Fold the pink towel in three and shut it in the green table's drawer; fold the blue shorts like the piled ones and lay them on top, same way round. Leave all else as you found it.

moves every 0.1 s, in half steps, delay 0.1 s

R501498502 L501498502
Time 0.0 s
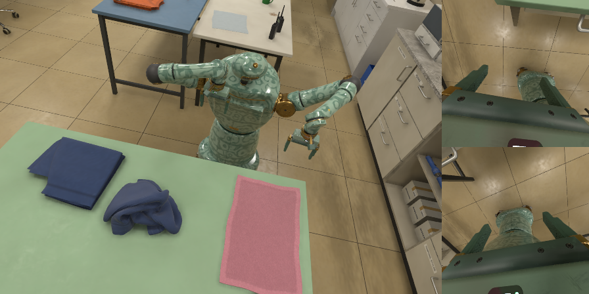C547 R522711507499600500405499531110e454678517 L625729461500600500405500531110e675660512

R501496502 L501496502
R501490502e500486508 L501488502e495484506
R501480504498500501500e500474515 L501480502498500501500e492470509
R502472506e502466520 L501470504e492460509
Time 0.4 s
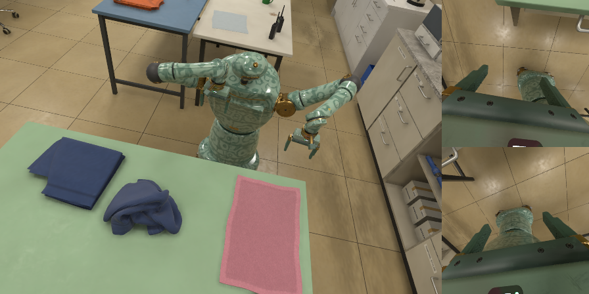C547 R522710507499600500405499531110e454676517 L625727461500600500405500531110e674659513

R501466504e502460522 L501464504e492454507
R501458502e504452526 L501458502e492448507
R499450502e505446530 L501450502e492446509
R499444502498500501500e507442529 L501444502e491444511
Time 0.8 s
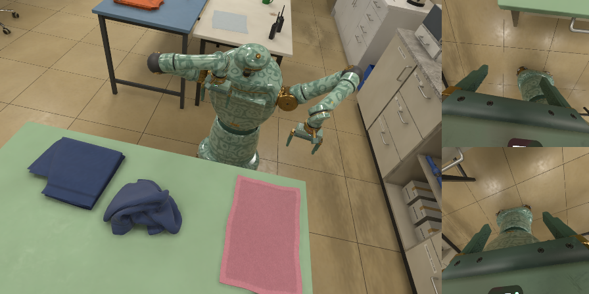C547 R522701508499600500405499531110e455667522 L625719462499600499405500531110e673649515

R501446502e506446527 L501448502e493448510
R501458502e507454523 L501458502498500501500e495454506
R500462500e504458522 L501462502e497456505
R500458500e506456521 L501458502e495454504
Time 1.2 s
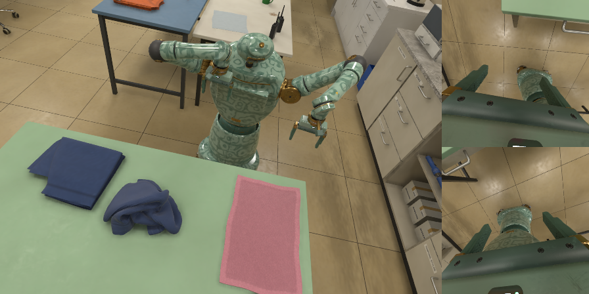C547 R522691508499600499405499531110e456656528 L625708462499600499405500531110e671638517

R501456502e506454521 L501456502e495454504
R501458502e506454521 L501458502e497456503
R500458500e506454521 L500456500e497456503
R500460500e506456519 L500458500e495456504
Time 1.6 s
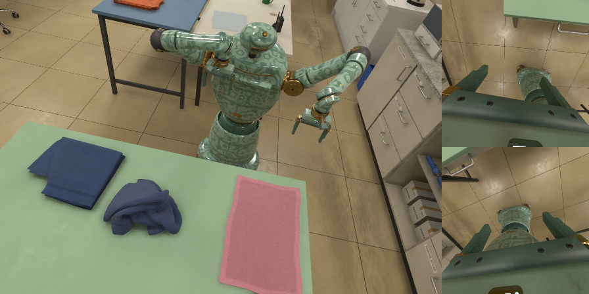C547 R522682508499600500405499531110e458646533 L625699462499600499405500531110e670628517

R501462502e505458517 L501460502e497458503
R499458502e508454519 L501458502e497458503
R500456500e508454519 L500458500e494456502
R500458500e508454519 L501458502e494456502
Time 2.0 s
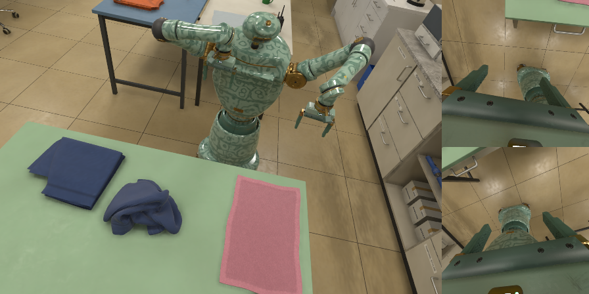C547 R522673508499600500405499531110e459636537 L625690462499600499405500531110e669618518

R500460500e507454517 L500458500e497456503
R500458500e507454517 L502458499e496456501
R500456500e507452517 L501456502e494456502
R498456501e507452517 L500456500e494456502
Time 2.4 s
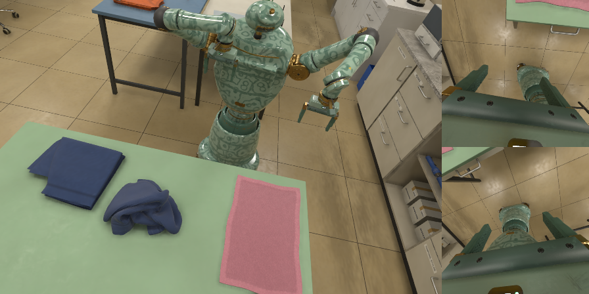C547 R522664508499600500405499531110e461626541 L625681462499600499405500531110e668609519

R498454501e509452516 L500454500e494456502
R500456500e508454514 L500456500e494458502
R500460500e508456514 L501460502e496460501
R500460500e508456514 L500460500500500500500e496460501
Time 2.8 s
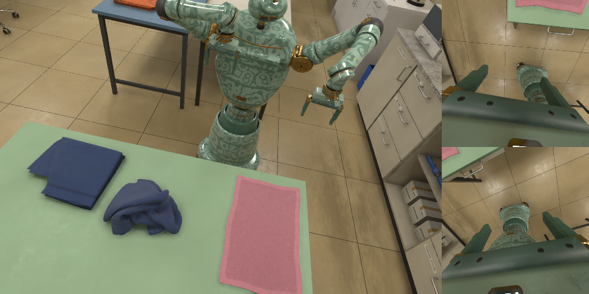C547 R522654508499600500405499531110e463616544 L625672462499600499405500531110e667599519

R500458500e508454514 L500458500e496460501
R498458501e508456512 L500458500e496460501
R498460501e508456512 L500460500e496460499
R500462500e507456510 L500462500e496460499
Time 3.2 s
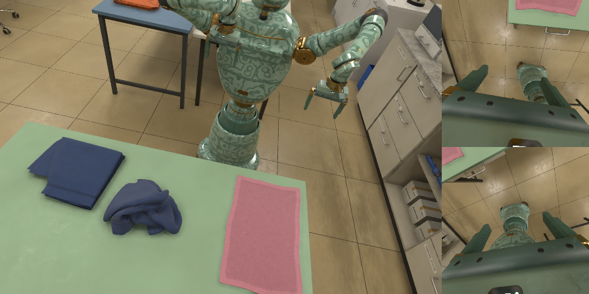C547 R522645507499600500405499531110e464606547 L625663462499600499405499531110e666590519

R500466500e507458508 L500466500500500500500e497462497
R500474500500500500500e506466507 L500474500e497470497
R500484500e504478505 L500484500e497482497
R499492498 L500492500502500499500e499492498
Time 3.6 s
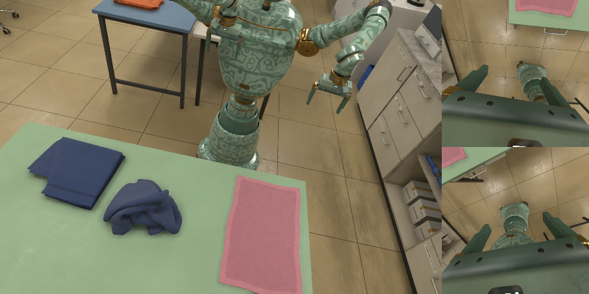C547 R522639507499600500405499531110e465598549 L625657462499600499405499531110e665582519

Le499498498
R500498500500500500500 L500498500
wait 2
R501496502
B502502501
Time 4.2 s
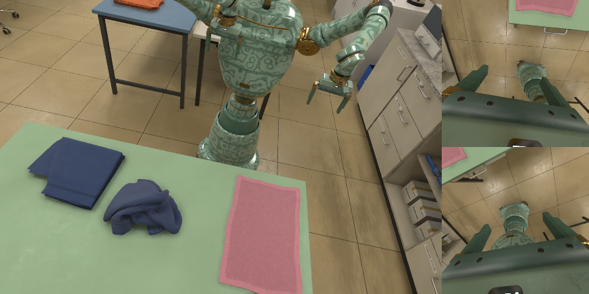C547 R522639507499600500405499531110e466596549 L625657461499600500405499531110e665582518

B506506503
B510511506
B514515508
B517519510
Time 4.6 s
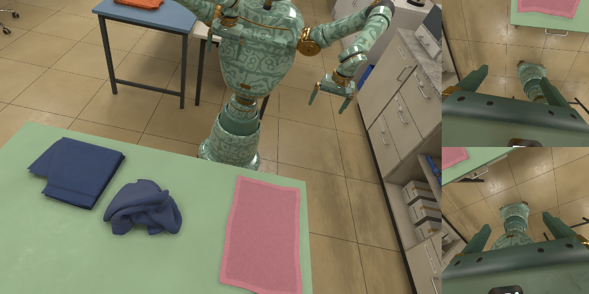C547 R524639504500600500405500530110e468596546 L627656459500600500405500530110e667581516

B520522512
B522524513
B524526514
B525527515
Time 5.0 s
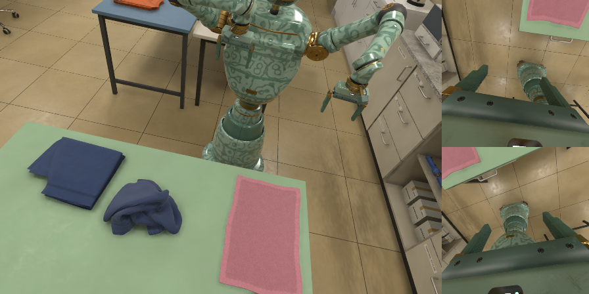C547 R533639491499600500404499527110e476596531 L638656450499600500404499527110e676581509

B526528515
B525528515
B524528515
B524526514
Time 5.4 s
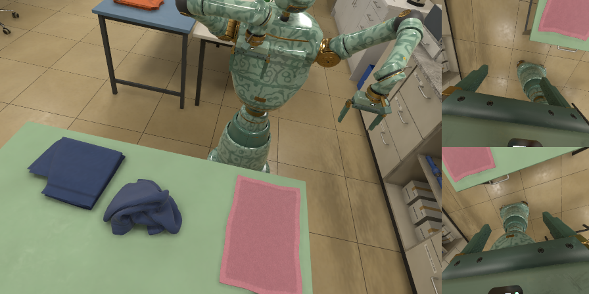C547 R546639475499600500403499522110e487596513 L653656439499600500403499523110e688581499

B522524513
B519521511
B517518510
B514514508
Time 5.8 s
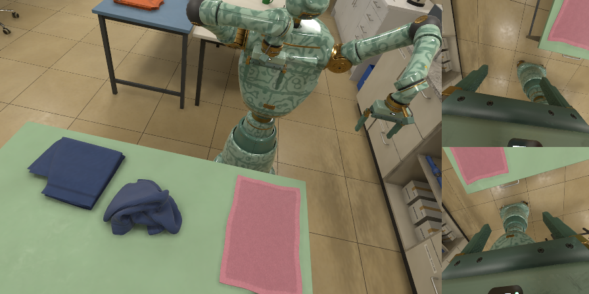C547 R558639461499600500402499519110e497596497 L666657430499600500402499519110e699581492

B510510506
B505506503
hold
hold
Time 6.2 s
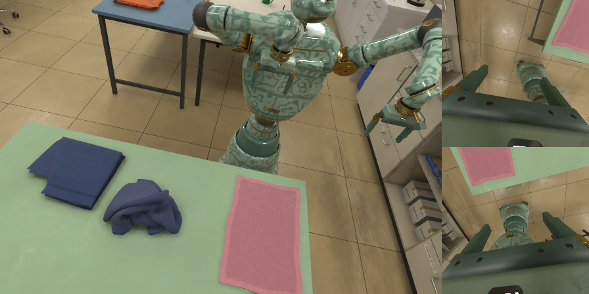C547 R564639455499600500401499517110e502596490 L672657425499600500401499517110e704581488

hold
hold
hold
hold
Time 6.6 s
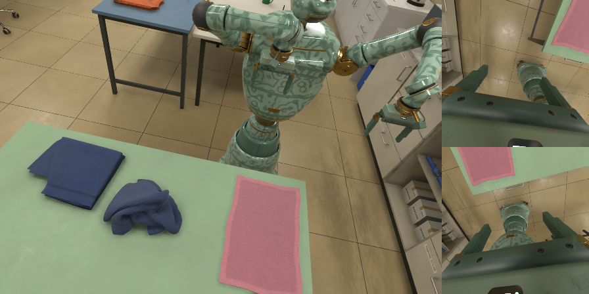C547 R564639456499600500401499517110e502596490 L672656426499600500401499517110e704581488

hold
hold
L504500501
L517504501499496502500
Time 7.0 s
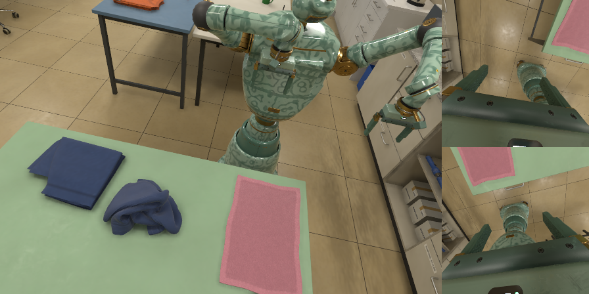C547 R564639456499600500401499517110e502596490 L672656426499600500401499517110e704581488

L530508504497494503500
L541512505497492505500
L552518508496490507500
L559528510497488509500
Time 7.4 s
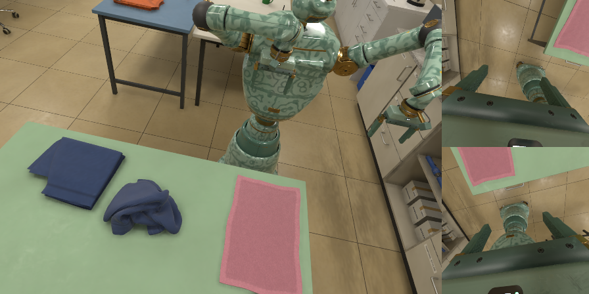C547 R564639456499600500401499517110e502596490 L678658426497600499401497513110e708584491

L562540513497488511500e563550529
L559554518497488511500e568564532
L552566522496490514500
L541578525497492518500e562586534
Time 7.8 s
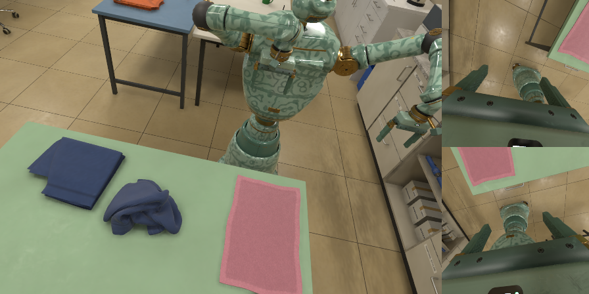C547 R564639456499600500401499517110e502596490 L691667429489599495401489504110e722594497

L522590527499496519500e557598529
L501598525499502519500e548608521
L477600521499508519500e537618512
L455600517499514517500e526630503
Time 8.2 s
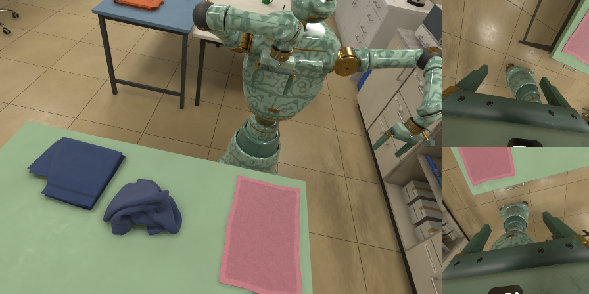C547 R564639456499600500401499517110e502596490 L696685434475597493403475502110e734615504

L435598513498520513500
L417594510497524509500e494634479
L406594507497524503500e478624467
L398586501496522493500e461618453
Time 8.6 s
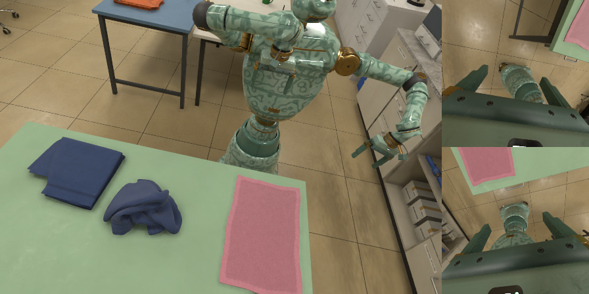C547 R564639456499600500401499517110e502596490 L683707437464593496408465515110e737645502

L396584499495516485500e447614447
L396572493491508478500
L396556487486500475500
L396538481478496475500
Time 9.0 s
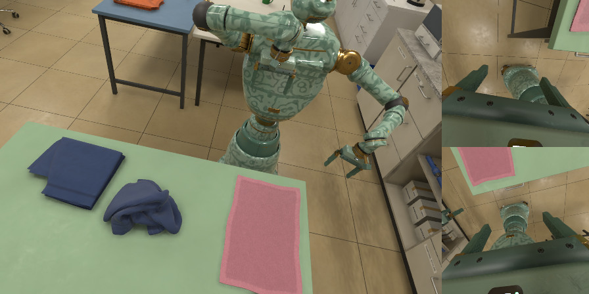C547 R564639456499600500401499517110e502596490 L661725436473596497407475528110e726669491

L395518475471492479500
L394498473464490485500
L398482472462490492500
L405470476463490496500e425528466
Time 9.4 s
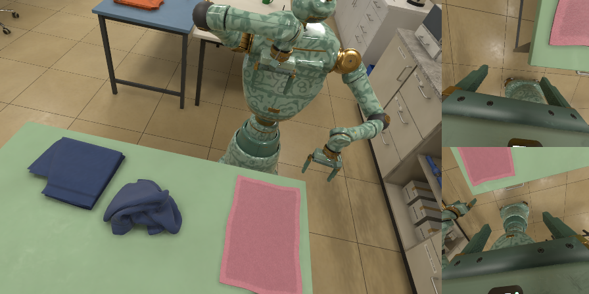C547 R564639456499600500401499517110e502596490 L638730431489597477403495525110e707684479

L413462482466492499500e433518470
L425460487470494503500e443514475
L439464491474494505500e453512483
L455470495479496506500e465508487
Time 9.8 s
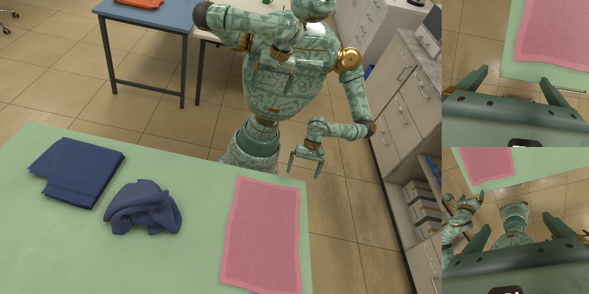C547 R564639456499600500401499517110e502596490 L620722426492588453402501519110e692689472

L470478496487498504500e477504492
L485488500494498502500e489502497
Le498500499
L500500500
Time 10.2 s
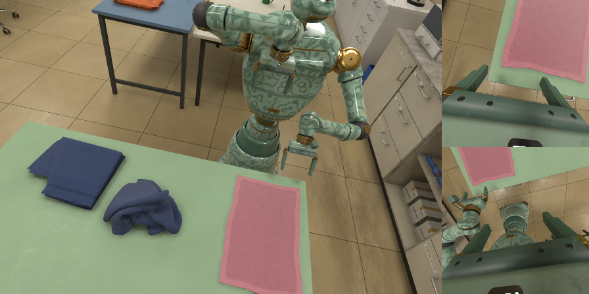C547 R564639456499600500401499517110e502596490 L612718425491582444401500517110e686690470

hold
hold
hold
R502502501499500498500
R509504502501502496500
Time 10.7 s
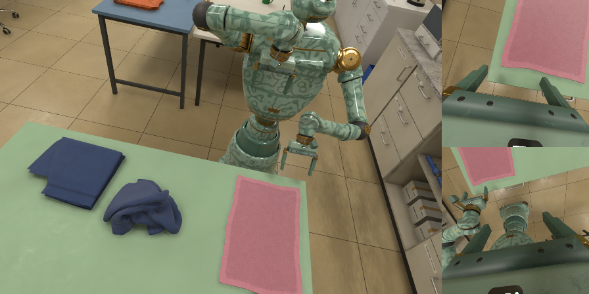C547 R564639456499600500401499517110e502596490 L612718425491582444401500517110e686690470

R516508504502506493500e499506496
R524512505503508489500e499506496
R531514507504510484500e496514493
R536516510506512479500e495518491
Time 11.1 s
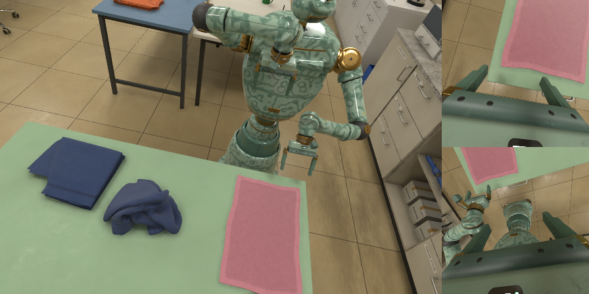C547 R567640456505600501402504520110e502597489 L612718425491582444401500517110e686690470

R543516512510516476500e495522489
R553516516513520473500e494526487
R563514521516522468500e494528487
R568510526521526465500e494530487
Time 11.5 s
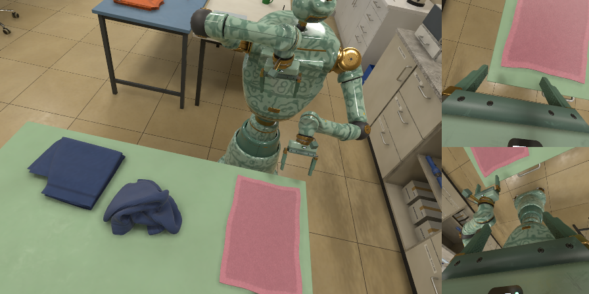C547 R576644459522597506407518533110e501602487 L612718425491582444401500517110e686690470

R573502529527532463500e492532488
R576494532534536459500e490536488
R579486535543540456500e486542489
R577474536552544456500e490544488
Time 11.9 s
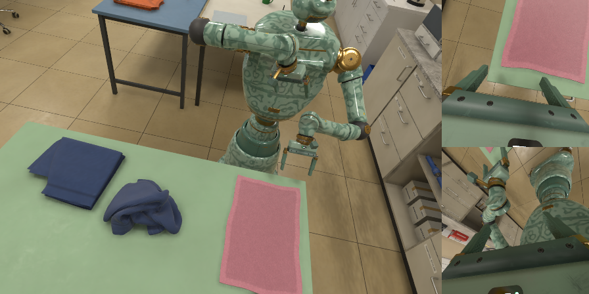C547 R592645465549586516424532557110e500608484 L612718425491582444401500517110e686690470

R575460534562546457500e490550488
R571448529571546456500e492552488
R564440521581548455500e491556490
R555432509591548456500e490556493
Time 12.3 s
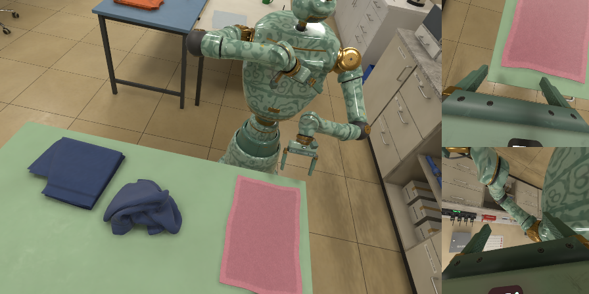C547 R608638472579556526458517589110e498618481 L612718425491582444401500517110e686690470

R543426496600546458500
R527428479607544460500
R515434460617542457500
R501444439621540456500
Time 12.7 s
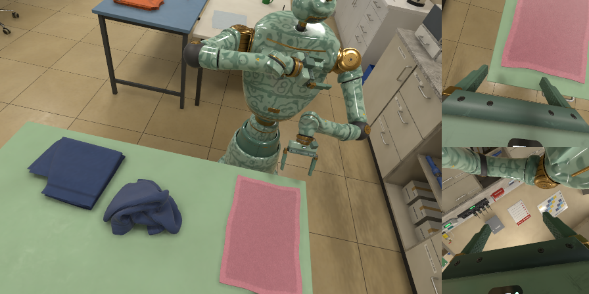C547 R618623471597512519488456589110e496629480 L612718425491582444401500517110e686690470

R488462418625538457500
R475486401624536455500
R465516387622538454500e502574506
R454546378616542455500
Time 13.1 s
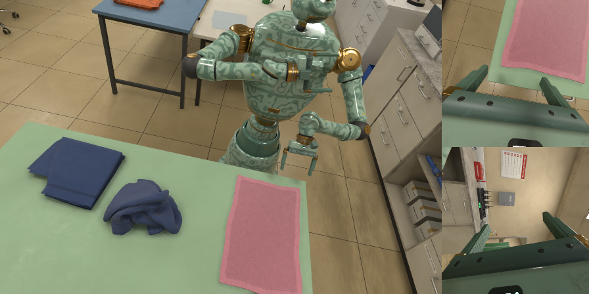C547 R616614455596478485482405524110e495642481 L612718425491582444401500517110e686690470

R445572378610544457500
R438600387605548459500e509568510
R431622399598550463500e512562511
R428638419590552465500e513564515
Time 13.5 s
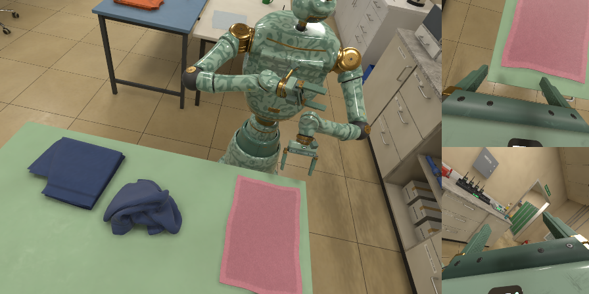C547 R605629429577483438450424458110e497657483 L612718425491582444401500517110e686690470

R426650439585554469500e515560516
R427652463578552475500e513554517
R428650484571552479500e514552519
R432644501566550483500e516550520
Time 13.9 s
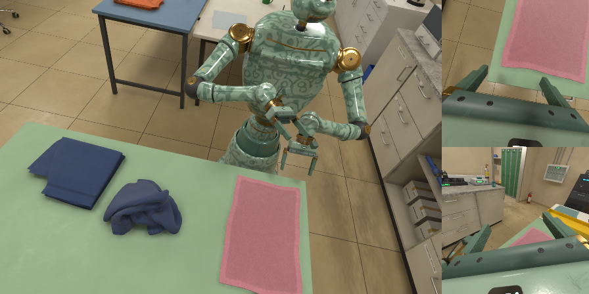C547 R590659415548517414419472449110e499669486 L612718425491582444401500517110e686690470

R437636519559548487500e514546521
R440626530552546493500e514544521
R444610537547542497500e514538521
R450596542541538498500e514534521
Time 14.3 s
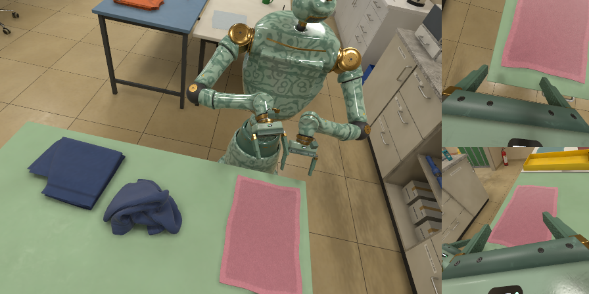C547 R576689417521552417403499475110e501680491 L612718425491582444401500517110e686690470

R457584544535534500500e512532519
R463572544530530502500e511528517
R468560541526526503500
R473548535522522504500
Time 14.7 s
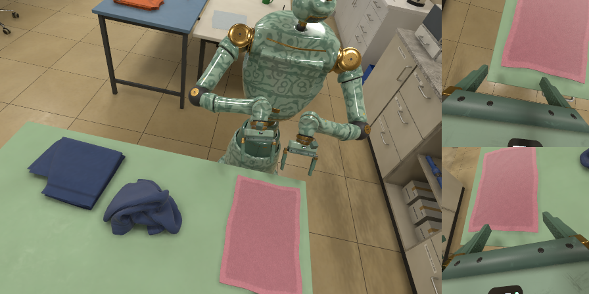C547 R567707426503572431400504500110e503686496 L612718425491582444401500517110e686690470

R477538530516518504500
R482528524511512503500
R489518518509508502500
R493510512505506503500
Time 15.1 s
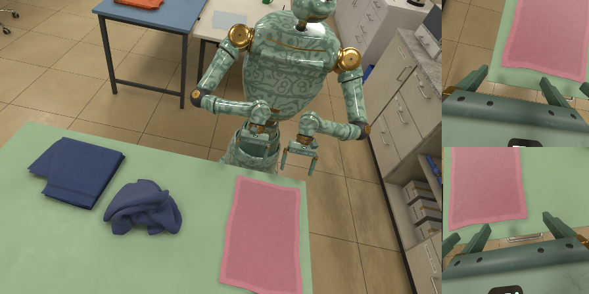C547 R562716432493580441401501514110e505690499 L612718425491582444401500517110e686690470

R497504505502502501500
hold
hold
hold
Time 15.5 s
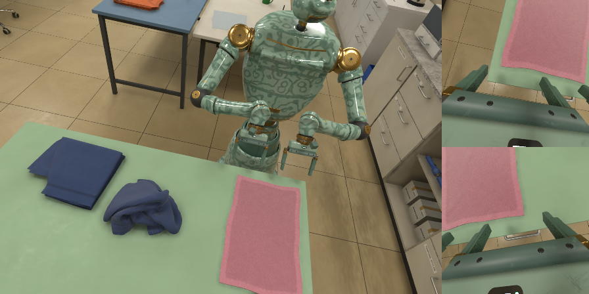C547 R561718434491582443401500516110e505691499 L612718425491582444401500517110e686690470

R500512487500500500483 L500512487498500501483
R501524475500500500465 L500524473498500501465
R499530469 L499530469
R499530469500500500483 L497528470501500502483
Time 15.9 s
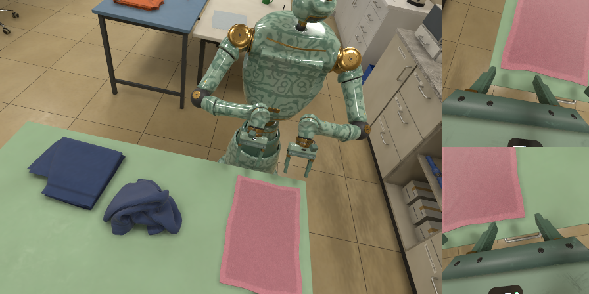C547 R561720431491582444401500516075e506691499 L612721422491582443401500516075e686690470

R499530469 L499528469
R501528468500500500482 L499528469498502501482
R501528468 L499528469
R500526471 L500526471500500500500
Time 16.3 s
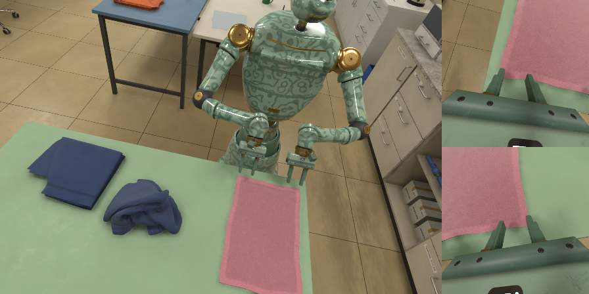C547 R561727424490582444401500517040e508691497 L612727415490582443401500517040e686689470

R499516484 L499516482
hold
hold
hold
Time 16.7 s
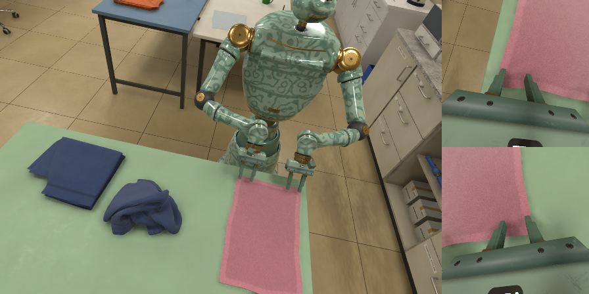C547 R561731420490582444401500517040e510691496 L612731411490582443401500517040e684689469

hold
hold
R500500500 L501502502
R500506500 L501506502
R500510500 L500510500
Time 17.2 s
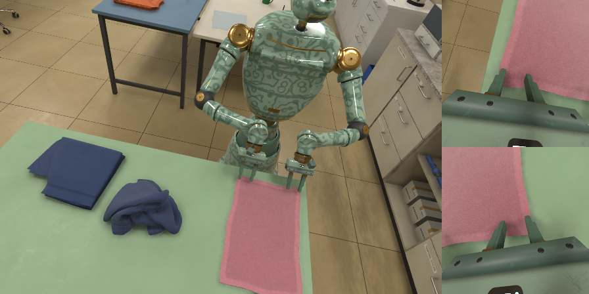C547 R560731420490582444401500517040e510691496 L612731411490582443401500517040e684689469

R501510502 L500510500
R501508502 L501510502
R501510502 L501510502
R500510500 L502510499
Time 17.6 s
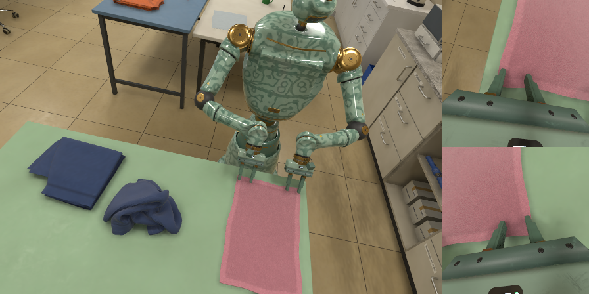C547 R560734420490582444401500517040e510691496 L612734411490582443401500517040e684690470

R500498500 L500500500
L500498500
L500500500
hold
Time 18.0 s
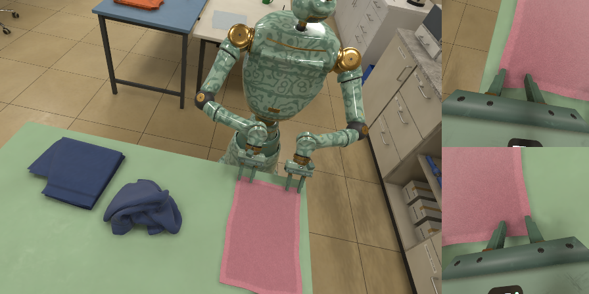C547 R561734420490582444401500517040e510691496 L612734411490582443401500517040e684690470

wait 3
R500502500
R500504500 L502504499
R501506502
hold
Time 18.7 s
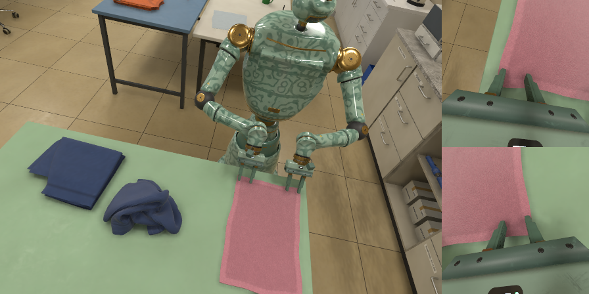C547 R560734420490582443401500517040e510691496 L612734411490582443401500517040e684690470

L500506500
R500506500500500500493 L500506500500500500493
hold
R502506499500502500495 L498506501501500498494
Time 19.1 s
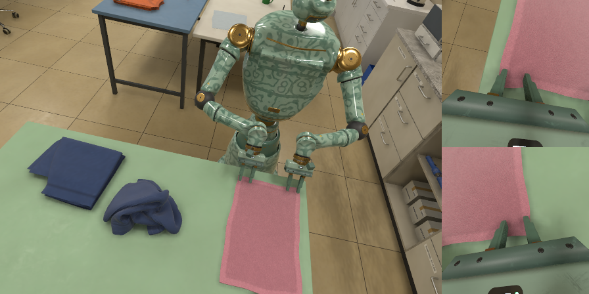C547 R561734420491582443401500517033e510691496 L611734411489581443401499517034e684690470

R502506501
R502506501502500501495 L498506501502500499495
R504506501 L496506501500500500500
R504506499502500501494 L496504501499500498494
